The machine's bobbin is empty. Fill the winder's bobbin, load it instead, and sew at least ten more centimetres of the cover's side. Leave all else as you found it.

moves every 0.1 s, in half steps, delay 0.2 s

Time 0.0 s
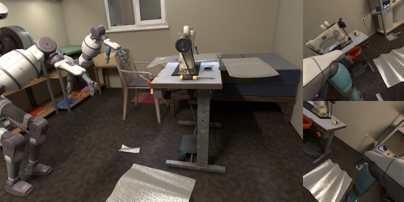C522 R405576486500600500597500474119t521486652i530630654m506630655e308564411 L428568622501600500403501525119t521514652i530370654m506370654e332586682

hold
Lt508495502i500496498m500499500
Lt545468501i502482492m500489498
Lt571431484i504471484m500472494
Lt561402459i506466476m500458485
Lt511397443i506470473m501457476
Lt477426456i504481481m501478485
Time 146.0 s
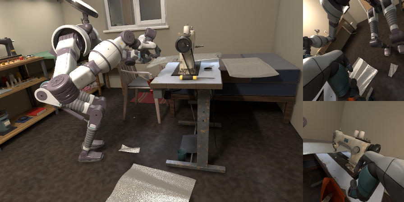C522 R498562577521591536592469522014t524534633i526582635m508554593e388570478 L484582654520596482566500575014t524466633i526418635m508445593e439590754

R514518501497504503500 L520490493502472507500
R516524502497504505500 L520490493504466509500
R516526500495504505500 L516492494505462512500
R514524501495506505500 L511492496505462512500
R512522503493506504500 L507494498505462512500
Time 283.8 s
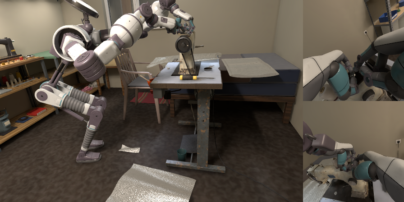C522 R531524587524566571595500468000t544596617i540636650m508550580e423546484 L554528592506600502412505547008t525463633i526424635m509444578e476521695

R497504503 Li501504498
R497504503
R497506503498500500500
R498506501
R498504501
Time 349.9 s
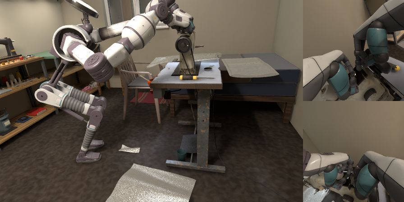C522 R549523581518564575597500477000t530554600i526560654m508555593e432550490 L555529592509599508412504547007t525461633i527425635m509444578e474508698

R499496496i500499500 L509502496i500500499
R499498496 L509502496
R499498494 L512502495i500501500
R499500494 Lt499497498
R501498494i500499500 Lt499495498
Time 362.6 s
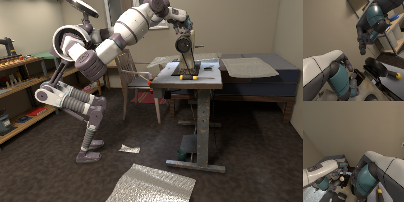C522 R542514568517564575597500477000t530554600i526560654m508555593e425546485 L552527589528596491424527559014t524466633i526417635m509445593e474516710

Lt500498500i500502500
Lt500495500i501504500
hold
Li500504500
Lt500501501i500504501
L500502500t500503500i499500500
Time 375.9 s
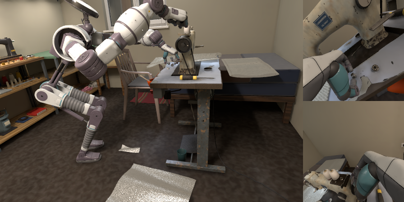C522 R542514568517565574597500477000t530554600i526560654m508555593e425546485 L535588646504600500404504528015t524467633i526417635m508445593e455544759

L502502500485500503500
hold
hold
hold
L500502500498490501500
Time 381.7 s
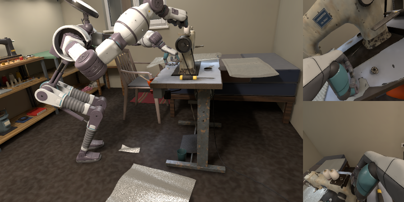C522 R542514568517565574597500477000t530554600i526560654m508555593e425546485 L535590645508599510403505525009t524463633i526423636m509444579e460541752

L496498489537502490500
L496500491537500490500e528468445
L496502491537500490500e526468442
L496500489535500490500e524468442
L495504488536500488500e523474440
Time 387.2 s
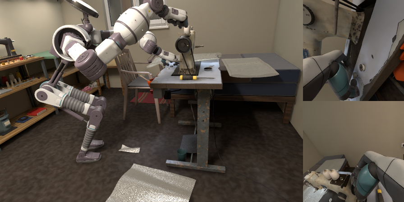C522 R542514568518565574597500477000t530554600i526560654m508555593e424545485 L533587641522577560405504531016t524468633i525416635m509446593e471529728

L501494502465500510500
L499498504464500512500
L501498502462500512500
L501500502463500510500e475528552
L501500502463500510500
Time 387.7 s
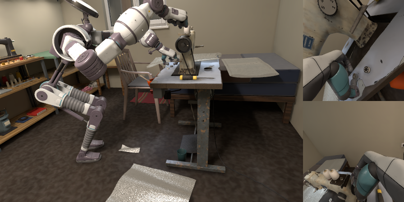C522 R542514568517565574597500477000t530554600i526560654m508555593e424545485 L533587640515592536405504530016t524468633i525416635m509446593e466537741

L501498504465500510500
L501498504463500510500
L501500504463500510500
L501502504463500510500
L501502504465500510500e470530538
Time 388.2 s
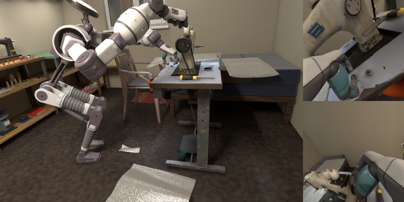C522 R542514568517565574597500477000t530554600i526560654m508555593e424545485 L533587639506600505404505528016t524468633i525416635m509446593e459545752

L501502502469500509500
L501498502476500507500
hold
L500500500496500501500
hold
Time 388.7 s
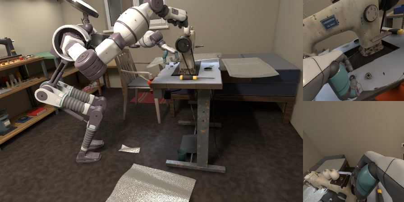C522 R542514568517565574597500477000t530554600i526560654m508555593e424545485 L533587639499598480404504527016t524468633i525416635m509446593e453551759

hold
hold
Le499512498
Le498534491
Le495554486
Le494560482
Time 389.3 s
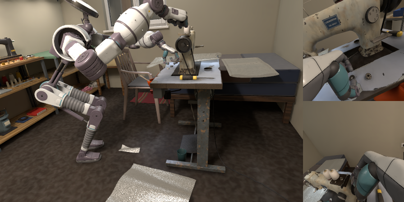C522 R542514568517565574597500477000t530554600i526560654m508555593e424545485 L533587639498598479404504527016t524468633i525416635m509446593e453554758

Le493558480
Le493558478
Le494544482
L500502500
hold
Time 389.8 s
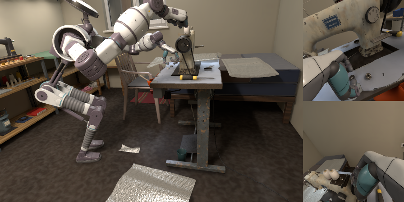C522 R542514568517565574597500477000t530554600i526560654m508555593e424545485 L533587639498598479404504527016t524468633i525416635m509446593e451568754

hold
L500502500493500502500
L500502500485500505500
L501502504477500509500
L503502505471500510500
L504504507469500511500
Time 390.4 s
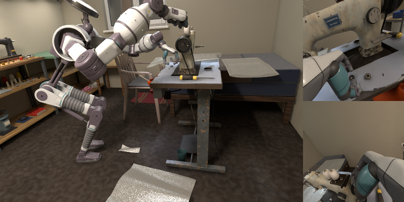C522 R542514568517565574597500477000t530554600i526560654m508555593e424545485 L533587638496596473404504527016t524468633i525416635m509446593e449571755

L503506505467500511500
L501504504467500511500
L501504502469500509500
L503504505469500509500
L503504503469500509500e473532508
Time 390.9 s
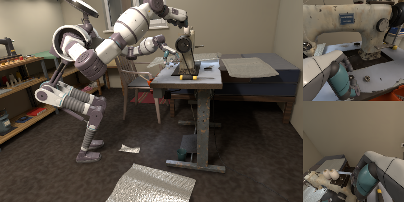C522 R542514568517565574597500477000t530554600i526560654m508555593e424545485 L533587639488585448404502527016t524468633i525416635m509446593e442580758

L501506502473500510500
L501504502478500507500
hold
L500500500496500501500
hold
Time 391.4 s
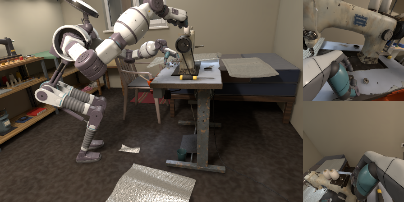C522 R542514568517565574597500477000t530554600i526560654m508555593e424545485 L533588639482570431404501526016t524468633i525416635m509446593e437587759

hold
hold
L500512502
L501522502
L501522502
hold
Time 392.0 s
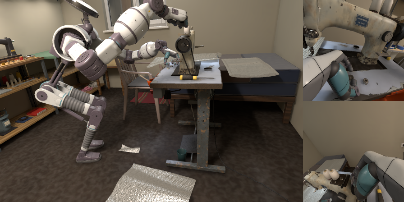C522 R542514568517565574597500477000t530554600i526560654m508555593e424545485 L533589639482570431404501526016t524468633i525416635m509446593e437587759

L500500500
hold
hold
L500502500
L500508500
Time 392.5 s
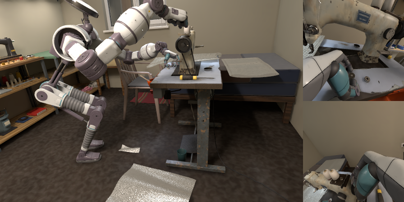C522 R542514568517565574597500477000t530554600i526560654m508555593e424545485 L533590639482570430404501526016t524468633i525416635m509446593e436588759

L500512500
L500512500
L500500500
hold
hold
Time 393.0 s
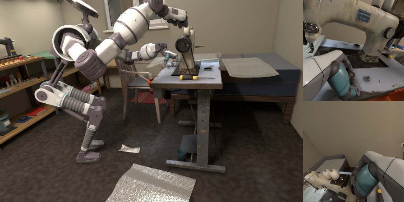C522 R542514568518565574597500477000t530554600i526560654m508555593e424545485 L533591639482570431404501527016t525467633i525416635m509446593e436588758

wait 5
L500500498
Lt499501500
hold
hold
Lt500499500i500502500
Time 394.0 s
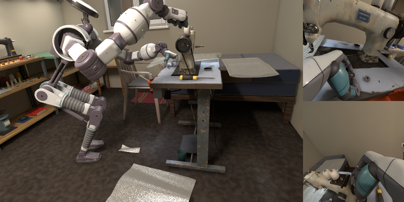C522 R542514568517565574597500477000t530554600i526560654m508555593e424545485 L533591639482570431404501526016t524468633i525416635m509446593e436588758

Lt500496500i501505500
Li501505500
Lt500496500i501505500
Li500505500
Lt499500500i500501500
Lt500500499i500502498m500500499
Lt501497498i501504497m500500496
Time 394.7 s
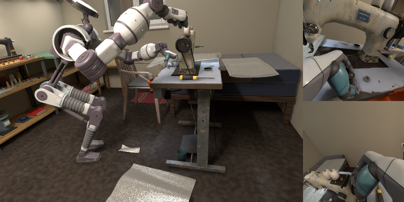C522 R542514568517565574597500477000t530554600i526560654m508555593e424545485 L533591639482570431404501526009t524464633i526423636m509446593e436588758

Lt501495498i501506497
Lt500497499i500503499m500500496
Lt500498500i500502500m500500496
Lm500500496
Lm500500496
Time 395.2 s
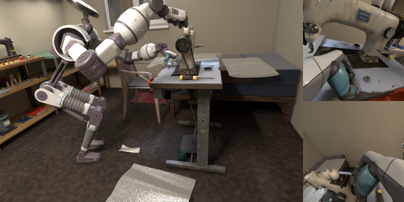C522 R542514568517565574597500477000t530554600i526560654m508555593e424545485 L533591639482570431404501526008t524464633i527424634m509446588e436588758

Lm500500496
hold
hold
hold
hold
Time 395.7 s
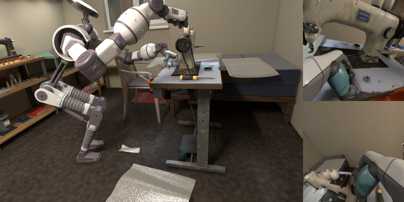C522 R542514568517565574597500477000t530554600i526560654m508555593e424545485 L533591639482570431404501526009t524464633i526423635m509446582e436588758

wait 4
R491508520500504502500
R479516544499508504500
R467526570499514506500
R459530585501518506500
R451530593500520508500 Lt500497499i501504500m500499500
R445530592498522508500
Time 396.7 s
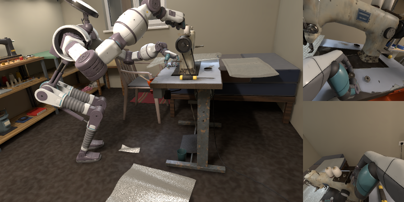C522 R538518577521566573595503470000t530554600i526560654m508555593e426546485 L533591639482570431404501526009t524464633i526423635m509446582e436588758

R442530589498524510500e539504526
R442532589500524510500e549506534
R452542587501524513500e559512545
R465556586501522515500e567522555
R482566584503520515500e568530561
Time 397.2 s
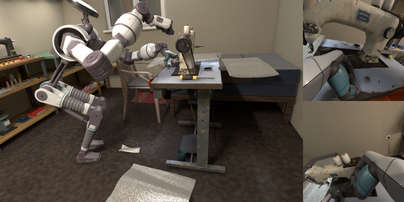C522 R524526600531567567587509451000t530554600i526560654m508555593e436549493 L533591639482570431404501527009t524464633i527424636m509445582e436588758

R494574579505516515500e562536566
R505580575506514516500e555542564
R510580570506514516500e548542565
R515584567508514516500e540544563
R518584564508514518500e534546557
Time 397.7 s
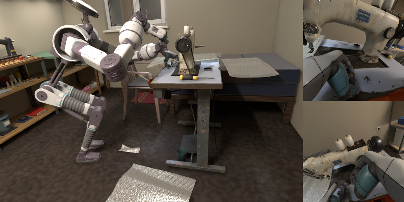C522 R522543620533568565576522439000t530554600i526560654m508555593e451558509 L533591639482570431404501526009t524464633i527424636m509445582e436588758

R521590557510512519500e526550556
R525590551512514519500e518550552
R530596540513514522500e508552543
R532592530513514522500e503548538 Lt500496499i500504498
R531582516511512521500e496542524 Lt500497499i500503498
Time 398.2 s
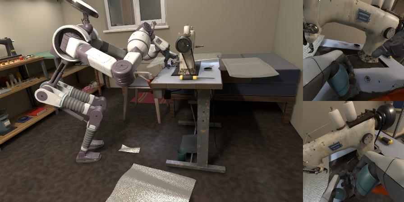C522 R528568636529567568561542433000t530554600i526560654m508555593e457570522 L533591639482570431404501526009t524464633i527424636m509445582e436588758

R525562506510510517500e494530515
R515534499
hold
R500500498500500500500
hold
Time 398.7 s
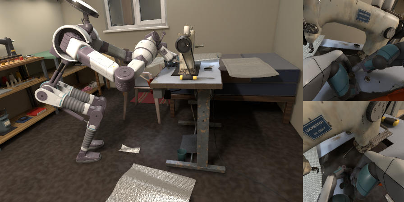C522 R533581638526565571551553433000t530554600i526560654m508555593e456577525 L533591639482570431404501526009t524464633i526424636m509445582e436588758

hold
R502506499
R504512499
R504512499
hold
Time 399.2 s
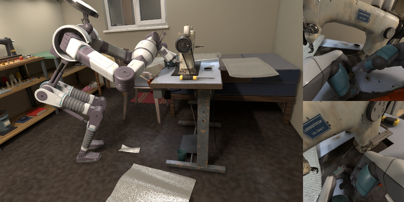C522 R533582638526565571551553433000t530554600i526560654m508555593e455578525 L533591639482570431404501526009t524464633i526424636m509445582e436588758

hold
hold
R500502500
R500506500
R500510502
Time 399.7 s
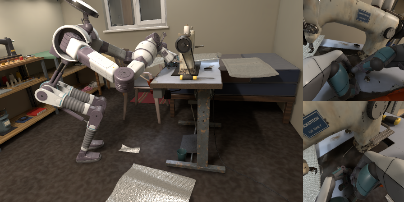C522 R534583637526565571551553433000t530554600i526560654m508555593e455578525 L533591639482570431404501526009t524464633i526424636m509445582e436588758

R500512502
R498514501
R498512500
R500498500
Ri499502501
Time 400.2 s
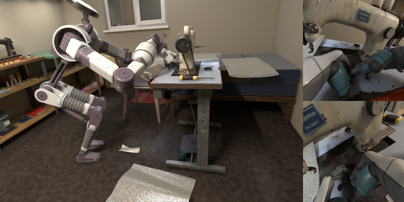C522 R533585638526565571551553433000t530554600i526558653m508555593e454579525 L533591639482570431404501526009t524464633i526424636m509445582e436588758

hold
hold
Ri500499500
Ri500500501
R500502500
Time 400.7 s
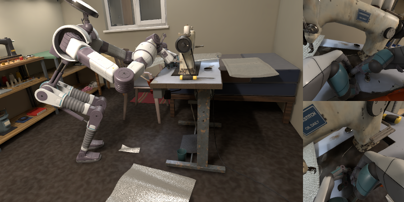C522 R533585638526565571551553433000t530555600i526560654m508555593e455579525 L533591639482570431404501526009t524464633i526424636m509445582e436588758

R500506498
R500510498i500499500
R500500500
Ri500499500
Ri499503501
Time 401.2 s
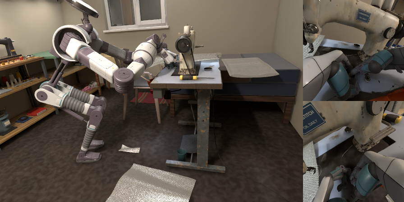C522 R534585637526565571551553433000t530555600i526557653m508555593e454579525 L533591639482570431404501526009t524464633i526424636m509445582e436588758

hold
hold
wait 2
R498502500
Ri500502501
R498502500
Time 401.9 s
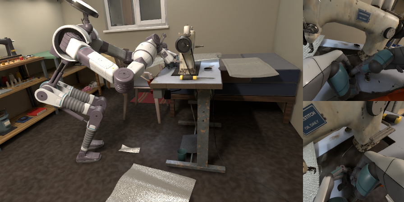C522 R533585638526565571551553433000t530554600i526559653m508555593e454579525 L533591639482570431404501526009t524464633i526424636m509445582e436588758

hold
hold
R498502500i499502501
R498502501
hold
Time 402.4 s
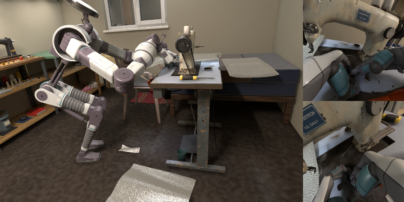C522 R533585638526565571551553433000t530554600i526559654m508555593e454579525 L533591639482570431404501526009t524464633i526424636m509445582e436588758

R500502502500500500500i500501500
Ri499500500
hold
hold
R498502501i499501500
R496502501i499502500
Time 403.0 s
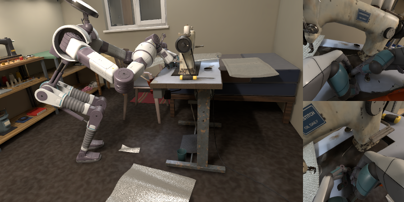C522 R533585638526565571551553433000t530555600i526559654m508555593e454580525 L533591639482570430404501526009t524464633i526424635m509445582e436588758

Ri500501500
Ri499504501
Ri499506502 Lt501496499i501504499m500500499
Lt501497499i501503499
hold
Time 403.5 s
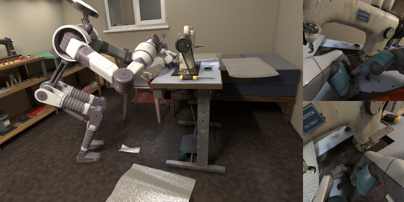C522 R532585638526565571551553433000t530555600i526560653m508555593e454580525 L533591639482570431404501526009t524464633i526424635m509445582e436588758

Ri499505501 Lt500497499
R498502501i499504501 Lm500500501
Ri499505501
Ri499503501
Ri501494498 Lt500496499i500504498m500500499
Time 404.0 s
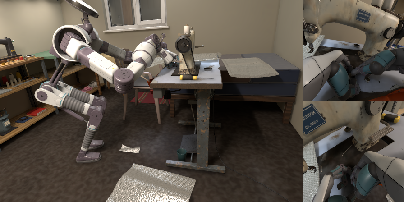C522 R532585638526565571551553433000t530555600i526562653m508555593e454580525 L533591639482570430404501526009t525464633i527424636m509445582e436588758

Ri501493498 Lt500497499i500503498
Ri501492497 Lt500496499
Ri500497499 Lt501495498i501504499
R498500500i500502501 Lt500496499i500503499
R498500501i499504502
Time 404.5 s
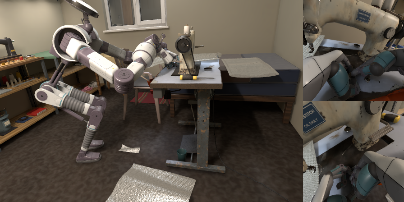C522 R532585638526565571551553433000t530555600i527555652m508555593e454580525 L533591639482570430404501526009t525464633i527424635m509445581e436588758

Lt500497499
Ri499503501 Lm500500501
Ri500502501
hold
hold
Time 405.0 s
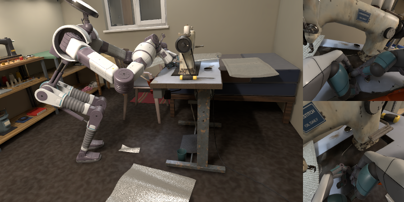C522 R532585638526565571551553433000t530555600i526558653m508555593e454580526 L533591639482570430404501526009t524464633i526424635m509445582e436588758

R500502500
R498502500
hold
Ri499502501
hold
hold
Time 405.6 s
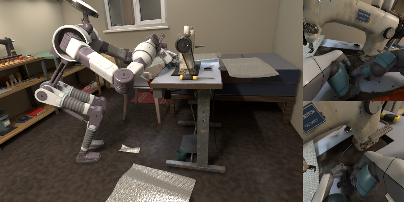C522 R531585638526565571551553433000t530555600i526559653m508555593e454580525 L533591639482570431404501526009t524464633i526424635m509445582e436588758

R498504501
Ri499503501
R498502501
hold
hold
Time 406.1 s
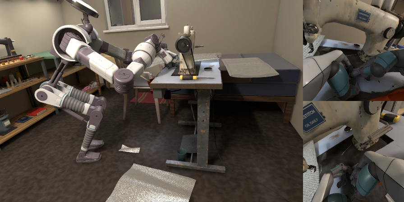C522 R531585638526565571551553433000t530554600i526559653m508555593e454580525 L533591639482570430404501526009t524464633i526424635m509445582e436588758

hold
R500500502 Lt501494498i501505498
R500498500500498500500 Lt501492497i501506497m500500499
R504498499496492493500 Lm500500498
R509498498491488486500 Lt501492497i501507498
R509498498490486483500 Lm500499498
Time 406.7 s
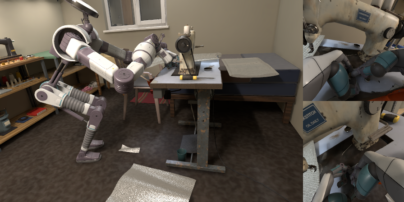C522 R531584638526565571552553433000t530555600i526560654m508555593e454580525 L533591639482570430404501526008t524463633i527425635m509445581e436588758

R506498499491488486500
R504500499496492491500i500499500
Ri500498499
R500502500500500500500
hold
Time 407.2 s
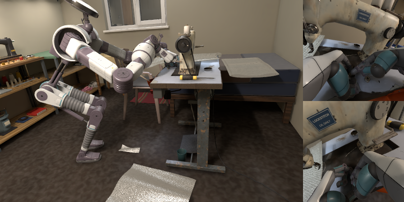C522 R533584638526567569564542435000t530555600i526560654m508555593e453579523 L533591639482570431404501526008t524463633i526425636m509444579e436588758

Ri500499500
Ri500500501
hold
hold
hold
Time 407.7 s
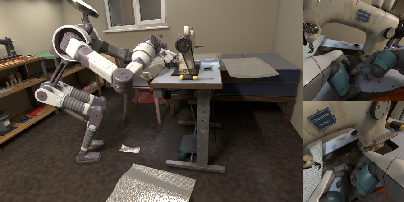C522 R533584638526567569563542435000t530555600i526560654m508555593e453579523 L533591639482570431404501526008t524463633i526425636m509444579e436588758

R500504500
hold
R500506500
hold
hold
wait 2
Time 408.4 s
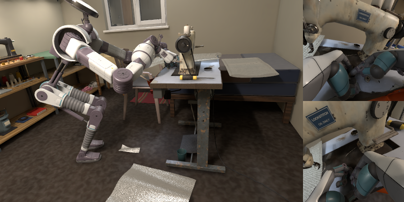C522 R533585638526567569563542435000t530554600i526559654m508555593e453579523 L533591639482570431404501526008t524463633i526424636m509444579e436588758

R500504500
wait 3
R498504501
hold
Ri499501500
hold
hold
